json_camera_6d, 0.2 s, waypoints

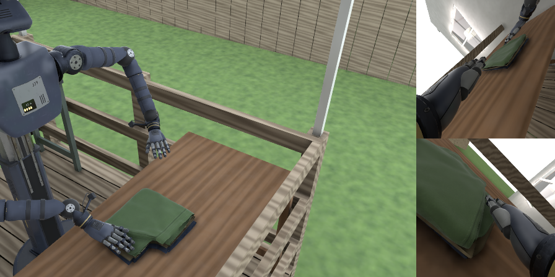R -367 414 1484, 23 84 50, 91 0 -41, 23, tips 55 104 74, 26 138 102, 5 145 111, -18 145 98, -40 122 85. L -245 93 1811, 12 98 14, -25 -11 96, 30, tips 56 -103 74, 27 -144 97, 5 -153 102, -17 -145 98, -40 -123 85. Base. Camera 1224, 2 -81 -59
{"right": {"position": [-0.367, 0.414, 1.484], "rotation": [0.339, -0.549, 0.764, 0.913, -0.004, -0.408], "gripper": 0.023, "thumb": [0.055, 0.104, 0.074], "index": [0.026, 0.138, 0.102], "middle": [0.005, 0.145, 0.111], "ring": [-0.018, 0.145, 0.098], "little": [-0.040, 0.122, 0.085]}, "left": {"position": [-0.245, 0.093, 1.811], "rotation": [-0.961, 0.149, -0.231, -0.248, -0.108, 0.963], "gripper": 0.030, "thumb": [0.056, -0.103, 0.074], "index": [0.027, -0.144, 0.097], "middle": [0.005, -0.153, 0.102], "ring": [-0.017, -0.145, 0.098], "little": [-0.040, -0.123, 0.085]}, "base": [0.000, 0.000, 0.000]}

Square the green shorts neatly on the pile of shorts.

{"right": {"position": [-0.366, 0.405, 1.478], "rotation": [0.338, -0.548, 0.765, 0.915, 0.003, -0.403], "gripper": 0.024, "thumb": [0.055, 0.104, 0.074], "index": [0.026, 0.143, 0.097], "middle": [0.005, 0.146, 0.110], "ring": [-0.017, 0.144, 0.097], "little": [-0.040, 0.122, 0.085]}, "left": {"position": [-0.245, 0.093, 1.810], "rotation": [-0.962, 0.148, -0.230, -0.247, -0.105, 0.963], "gripper": 0.030, "thumb": [0.056, -0.103, 0.074], "index": [0.027, -0.142, 0.098], "middle": [0.005, -0.153, 0.102], "ring": [-0.017, -0.144, 0.099], "little": [-0.040, -0.123, 0.085]}, "base": [0.000, 0.000, 0.001]}
